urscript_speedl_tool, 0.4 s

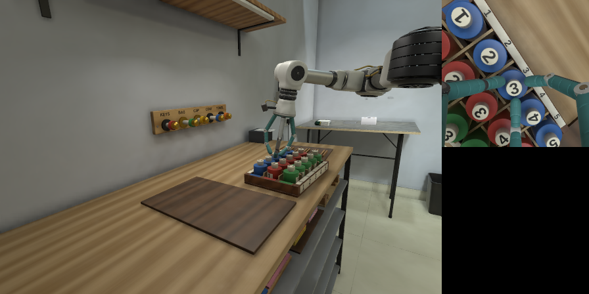R 198 224 798, -16 98 9, 26 -5 96, 30, tips 0 -23 199, 18 10 199, -17 10 199. Base. Camera 303, -1 23 97, 100 5 0

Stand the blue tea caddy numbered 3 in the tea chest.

speedl(in_tool([0.021, 0.006, -0.121, 0.00, 0.00, 0.00]), a=5)
rq_move(161)
set_thumb([0.000, -0.041, 0.002])
set_index([0.034, 0.019, 0.000])
set_middle([-0.033, 0.019, 0.000])
set_base([0.000, 0.000, 0.000])
